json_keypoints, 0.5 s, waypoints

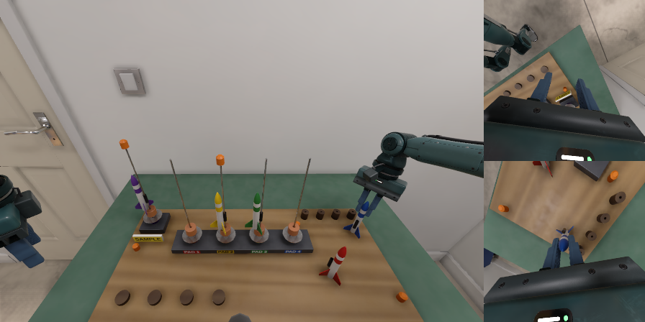R 508 -369 124, -17 17 -97, 73 69 0, 16. L 327 393 228, -3 3 -100, 71 70 0, 47. Base. Head 0 35. Camera 117 -1 576, 82 -1 -57, -1 -100 0
{"right": {"points": [528.1, -389.4, 240.0, 494.8, -381.2, 123.6, 521.1, -356.4, 123.4]}, "left": {"points": [330.3, 389.7, 348.3, 350.7, 416.7, 228.3, 302.8, 369.5, 228.4]}, "base": [0.0, 0.0, 0.000], "head": [-0.008, 0.611]}

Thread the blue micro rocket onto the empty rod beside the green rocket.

{"right": {"points": [508.9, -339.8, 309.4, 475.3, -346.3, 193.1, 487.2, -314.3, 192.9]}, "left": {"points": [330.3, 389.8, 348.2, 350.6, 416.8, 228.3, 302.8, 369.6, 228.4]}, "base": [-0.2, 0.1, 0.000]}
